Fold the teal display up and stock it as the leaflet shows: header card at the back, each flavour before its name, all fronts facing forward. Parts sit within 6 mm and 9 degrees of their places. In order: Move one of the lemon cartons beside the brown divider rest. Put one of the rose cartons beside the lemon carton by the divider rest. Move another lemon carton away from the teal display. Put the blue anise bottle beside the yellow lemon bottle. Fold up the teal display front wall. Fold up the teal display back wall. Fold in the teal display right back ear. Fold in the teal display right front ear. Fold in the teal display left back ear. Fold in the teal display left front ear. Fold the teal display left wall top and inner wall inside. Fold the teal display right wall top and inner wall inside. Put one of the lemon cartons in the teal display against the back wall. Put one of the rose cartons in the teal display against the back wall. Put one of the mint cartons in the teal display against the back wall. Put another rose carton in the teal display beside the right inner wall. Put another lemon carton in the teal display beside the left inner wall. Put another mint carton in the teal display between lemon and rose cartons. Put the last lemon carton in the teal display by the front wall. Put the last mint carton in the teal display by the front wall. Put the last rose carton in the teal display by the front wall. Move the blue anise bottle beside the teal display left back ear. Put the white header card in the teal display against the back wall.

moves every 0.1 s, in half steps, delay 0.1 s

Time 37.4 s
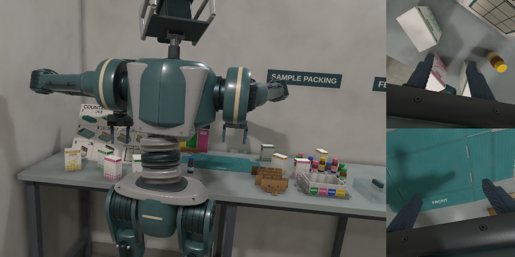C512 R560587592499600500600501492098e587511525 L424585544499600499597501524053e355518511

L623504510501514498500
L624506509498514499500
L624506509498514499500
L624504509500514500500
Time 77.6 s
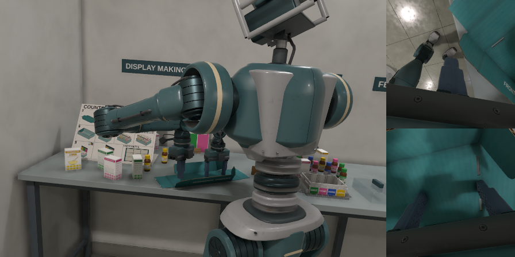C512 R533616543500600501590500543082e598525539 L494603494501600494558505581000e437540449

R498520499500500497500 L485568530515500507500
L474538554522502508500e506506505
L474514562522502508500
L477506557519500508500
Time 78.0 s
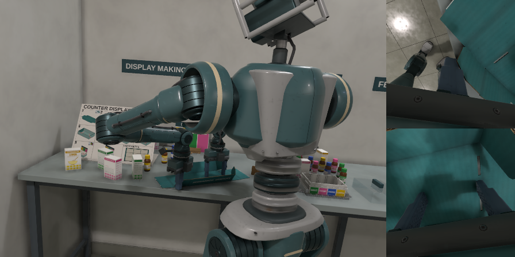C512 R533616543500600500590499543080e598525538 L491614500495600506559498581000e439545447

L483508557510500503500
L492510556503500497500
L506508555498500490500
L516502556496500483500
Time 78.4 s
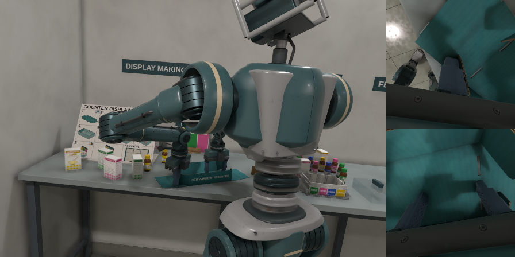C512 R533616543500600500590499543080e598525538 L488614510494599512559494581000e441545450

L528500553492502475500
L539500547492502469500
L549502532498502472500e517508517
L551502517505500475500
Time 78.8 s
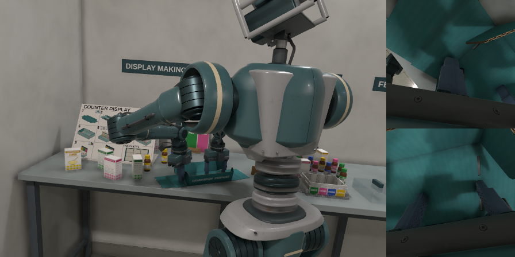C512 R533616543500600500590499543080e598525538 L496615522512599507558487581000e445547456

L533500507
L513500503502500494500
hold
hold
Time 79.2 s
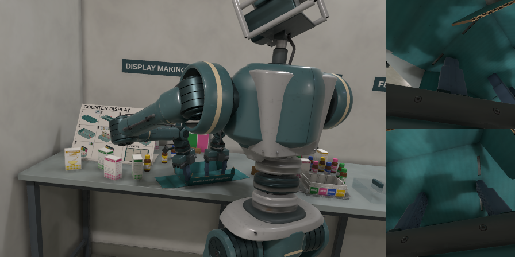C512 R533616543500600500590499543080e598525538 L502614523521597510557480580000e447548457

L503504500
L500502497
L474490496495500509500
L439478498490498521500
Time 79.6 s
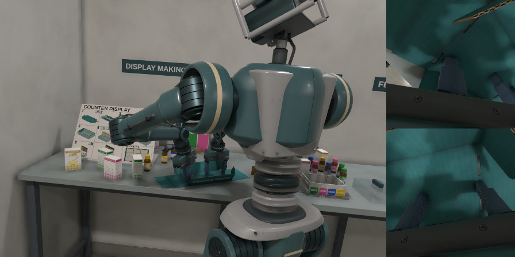C512 R533616543500600500590499543080e598525538 L501614522520597510557480580000e447549457

L414472492487494528500
L402476485484486531500
L392484473485472530500
L389494463488462526500e471474472
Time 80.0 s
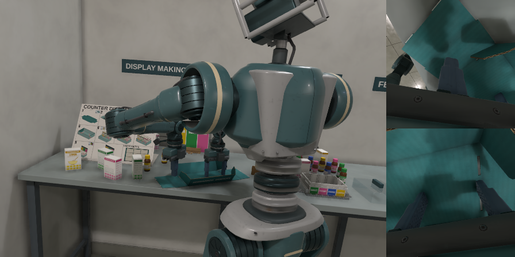C512 R533616543500600500590499543080e598525538 L484608520500600501552499585000e443543457

L405504463492464522500
L428508473493472518500
L453520484495482512500
L471532491498488509500
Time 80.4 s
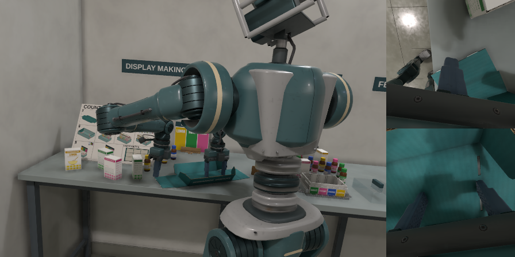C512 R533616543500600500590499543080e598525538 L467608513487599495532509594000e438539451

L485542495
L494542500
L499528502
hold
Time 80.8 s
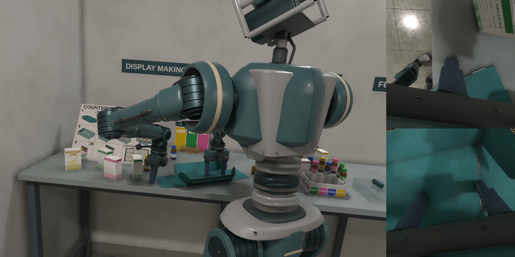C512 R533616543500600500590499543080e598524538 L463616512483598493526511596000e439542450

hold
L511506509
L524506515
L531506519
L530504515
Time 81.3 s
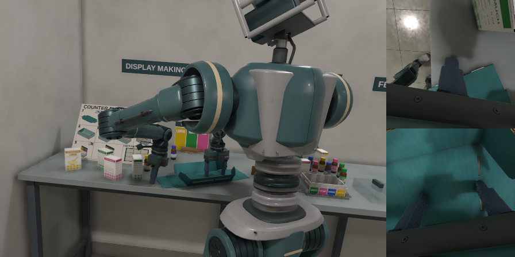C512 R533616543500600501590499543080e598525538 L463616512483598493526511596000e440543452

L521502510
L510498506500500497500
L510492506501496496500
L512484508503488497500
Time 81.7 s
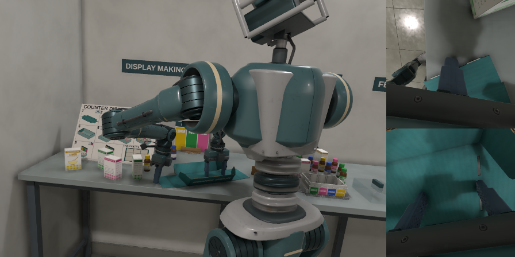C512 R533616543501600500590499543080e598525538 L467616514482598493526512596000e442543454

L513478509505480497500e498490506
L516474511507472495500
L522474514511464491500
L524474512512458489500
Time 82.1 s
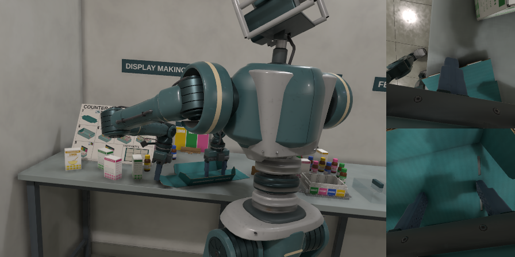C512 R533616543500600500590500543081e598525539 L468612514484599493512509599000e441542454

L527478515511456491500
L530484518508454491500
L531496519507450495500
L528510516505452497500
